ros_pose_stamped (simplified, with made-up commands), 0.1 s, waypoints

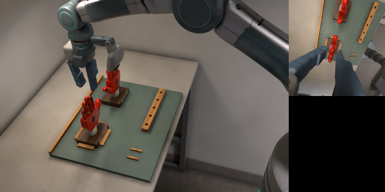R 743 -38 225, -5 0 -100, -99 -12 5, 28. Camera 213 618 902, 35 -66 -66, -90 -44 -3
pose: {position: {x: 0.7430, y: -0.0379, z: 0.2255}, orientation: {x: 0.747, y: -0.665, z: -0.018, w: 0.019}}
gripper: {position: 0.0284}

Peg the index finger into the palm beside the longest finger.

pose: {position: {x: 0.7429, y: -0.0385, z: 0.2265}, orientation: {x: 0.743, y: -0.669, z: -0.015, w: 0.022}}
